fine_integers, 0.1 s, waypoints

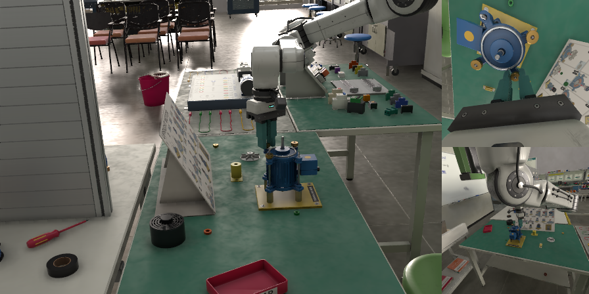R 737 104 887, 0 0 -100, 87 50 0, 19. Base. Camera 866 1382 1369, 0 -93 -36, -100 2 -5
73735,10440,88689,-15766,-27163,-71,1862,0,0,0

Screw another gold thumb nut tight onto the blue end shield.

73724,10360,88661,-15602,-27299,-27,2462,3,-33,0
